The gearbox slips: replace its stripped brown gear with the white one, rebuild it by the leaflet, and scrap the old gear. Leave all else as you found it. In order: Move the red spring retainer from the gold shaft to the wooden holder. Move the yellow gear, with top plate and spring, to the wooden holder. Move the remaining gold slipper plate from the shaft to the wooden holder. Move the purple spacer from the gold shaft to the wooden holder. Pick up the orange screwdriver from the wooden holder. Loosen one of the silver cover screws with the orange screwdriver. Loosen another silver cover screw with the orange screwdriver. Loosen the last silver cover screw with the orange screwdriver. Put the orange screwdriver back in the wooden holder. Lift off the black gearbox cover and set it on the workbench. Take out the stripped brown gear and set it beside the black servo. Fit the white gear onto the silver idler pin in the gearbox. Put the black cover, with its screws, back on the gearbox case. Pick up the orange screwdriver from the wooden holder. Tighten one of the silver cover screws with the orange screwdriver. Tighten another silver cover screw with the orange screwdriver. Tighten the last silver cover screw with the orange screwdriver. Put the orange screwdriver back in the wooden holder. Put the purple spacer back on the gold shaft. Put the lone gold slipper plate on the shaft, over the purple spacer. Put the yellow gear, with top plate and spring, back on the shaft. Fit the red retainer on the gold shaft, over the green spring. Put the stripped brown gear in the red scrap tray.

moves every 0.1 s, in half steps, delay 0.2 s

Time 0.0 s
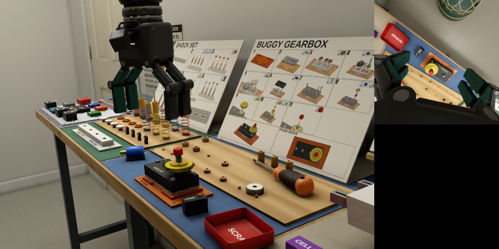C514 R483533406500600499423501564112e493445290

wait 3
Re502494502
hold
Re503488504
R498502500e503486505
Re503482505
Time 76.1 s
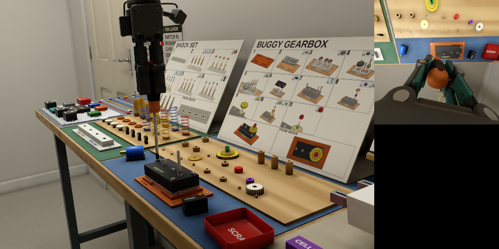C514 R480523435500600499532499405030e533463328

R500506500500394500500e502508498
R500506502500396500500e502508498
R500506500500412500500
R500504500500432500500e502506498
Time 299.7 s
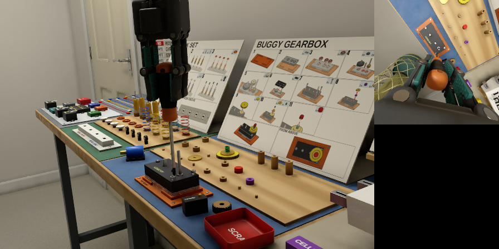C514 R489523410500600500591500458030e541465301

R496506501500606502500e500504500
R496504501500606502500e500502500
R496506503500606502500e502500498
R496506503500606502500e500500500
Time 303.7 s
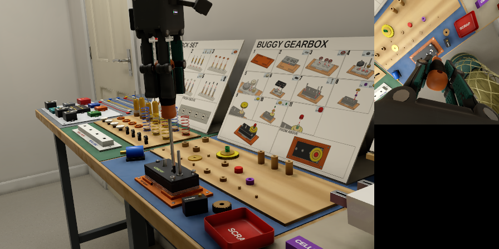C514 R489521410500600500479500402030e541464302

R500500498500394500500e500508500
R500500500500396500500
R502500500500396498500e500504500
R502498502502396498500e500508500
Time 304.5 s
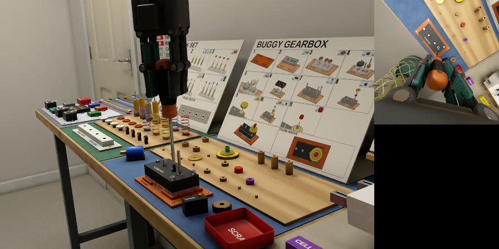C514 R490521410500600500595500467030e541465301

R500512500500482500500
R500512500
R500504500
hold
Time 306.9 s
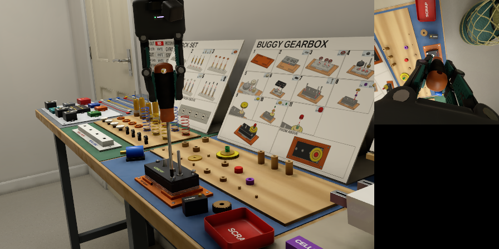C514 R489523412501600500400501501030e541464303

R502506500502606502500e500502498
R502506500502606502500e502502491
R502506500503608504500
R502506500503606504500e501500494
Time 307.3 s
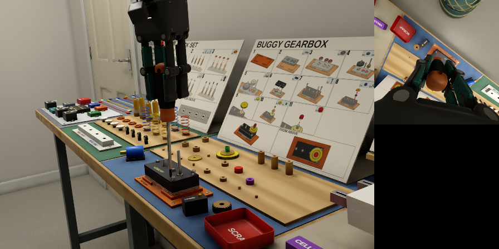C514 R490523411501600500438501578030e541463303

R502506500502592502500
R500504500502572502500e502504491
R500498500502544502500
R500486500500516500500
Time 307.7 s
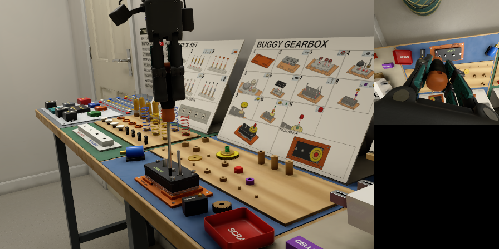C514 R490523411501600500499500600030e541462302

R498482500500468500500e500494500
R496492503500424500500e500504502
R496500503500402500500e500506502
R496500503500398498500e499508506
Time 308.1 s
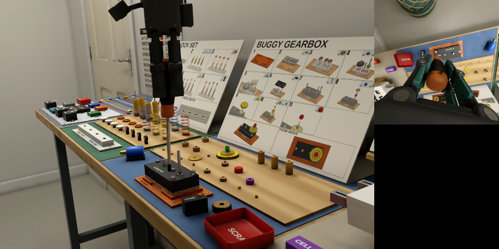C514 R490521411500600500479500598030e541462302

R496498501500396498500
R496498499500396498500e499504504
R494498499500396500500
R496502499500396500500e500504500
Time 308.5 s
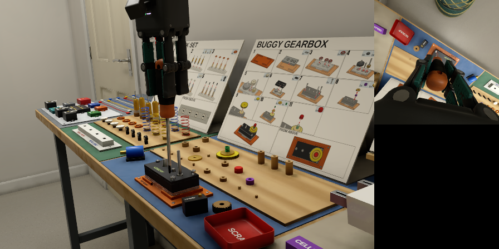C514 R489521412500600500417500555030e541463303

R498500500500396500500e502508498
R496500499500396498500e500512502
R496498499500396498500
R495500497500396500500e500504500
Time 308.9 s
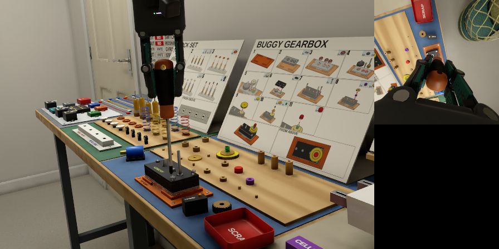C514 R489521411500600500402500481030e541464303

R497498496500396500500
R499500496500396500500e501504496
R500498498500396500500e503508493
R500500498500396500500e503510493
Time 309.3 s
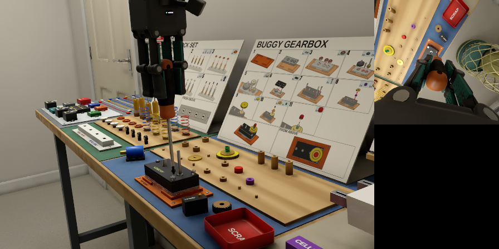C514 R488521411500600500444500417030e541464303

R499500496502394498500e501506496
R501500496502396498500
R502498498500396498500e501500496
R502500500500398500500e501508496
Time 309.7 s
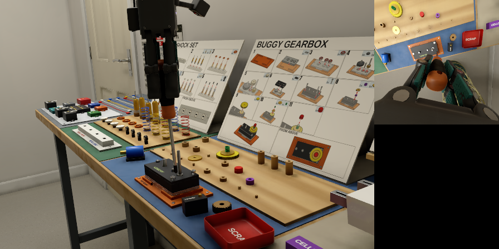C514 R489521410500600501518501402030e541465302

R502502500500400500500e500510500
R502498500500400498500
R502498500500400498500e500500500
R500498500500410500500
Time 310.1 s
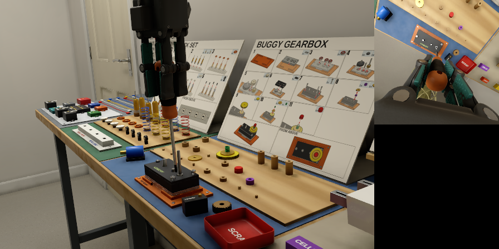C514 R489522410500600500575500434030e541467301

R502500500500428500500e500510500
R502504502500454500500
R500514500500480500500
R498514500
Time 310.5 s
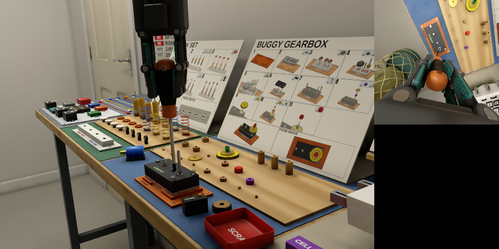C514 R490522410500600500600500491030e541468301

hold
hold
R498496500
R498488500
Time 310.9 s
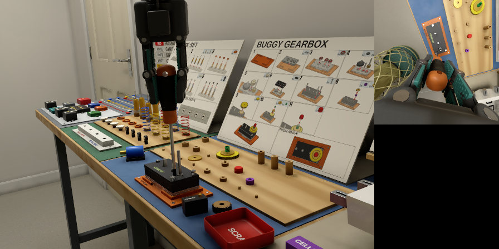C514 R490524410500600500600500493030e541468301

R500482498
R498482488
R496488478
R494494483
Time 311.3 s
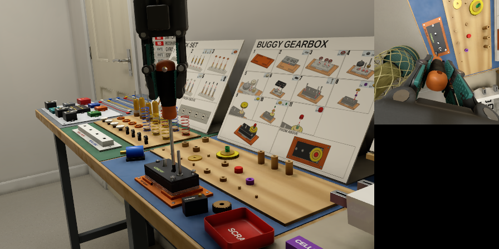C514 R490521409500600500600500493030e541467301

R498498492
R500498498
hold
hold
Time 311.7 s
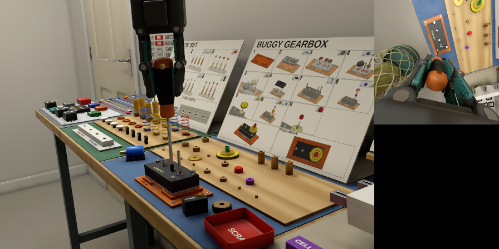C514 R489520406500600500600500493030e542466298

hold
R498500500
hold
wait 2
R499504506e499512506
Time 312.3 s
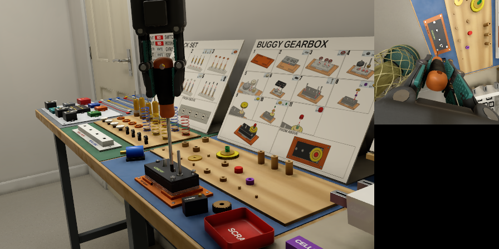C514 R489520406500600500600500493030e542466298

R498512511e498510511
R498518509500498498500e498506511
R499516504500502498500e499510506
R496510501500524500500
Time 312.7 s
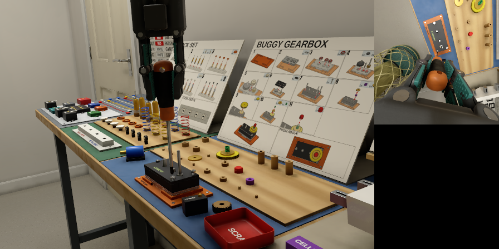C514 R489523408500600500600500493030e542468300

R496504501500552500500
R494504501500576500500e499498504
R493504504500592500500e499504506
R493504506500598500500e499500506
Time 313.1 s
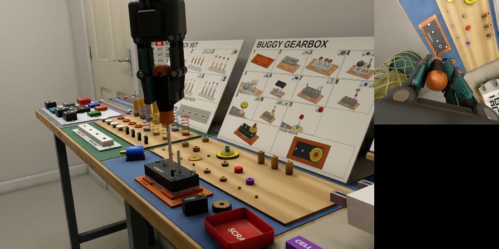C514 R488524408500600500592500460030e542468300

R495504507500600502500e498498509
R495504507500602502500e498500509
R495502507500604500500e499498506
R497502507500600500500e498496509
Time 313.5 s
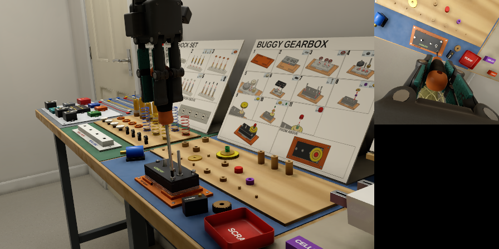C514 R487524409500600500541500409030e541467302

R499502504500566500500
hold
R498502500500504500500
hold
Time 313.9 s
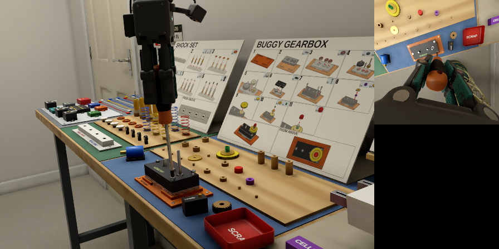C514 R487524410500600500494500400030e541467303

R500502500500500500507
hold
R500500500
R502500500
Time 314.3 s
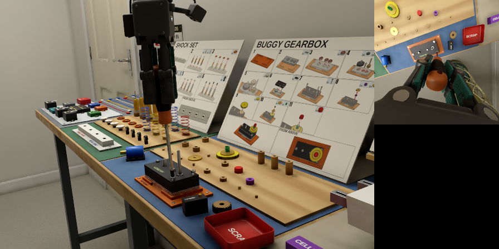C514 R487524410501600500493500400030e541466303

R506500501
R510500500
R510500500
hold
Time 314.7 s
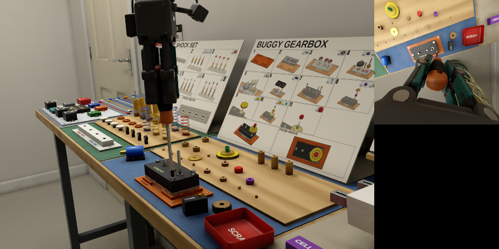C514 R488524410500600500493500400031e541466302

hold
hold
R498500500500500500490
hold
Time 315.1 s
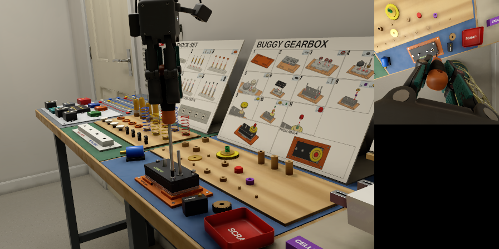C514 R489524410500600500493500400031e541466302

R500500500
hold
hold
hold
